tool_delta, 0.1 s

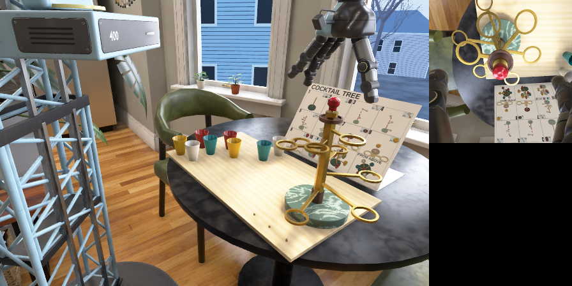R 288 142 652, 0 100 0, -46 0 89, 152, tips 0 -91 177, 30 121 160, 0 90 178, -30 123 159. Base. Camera 513, 0 41 91, 100 1 0

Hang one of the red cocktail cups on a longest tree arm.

R500501500t500500499i500503497m500498500r500502498 B500500500
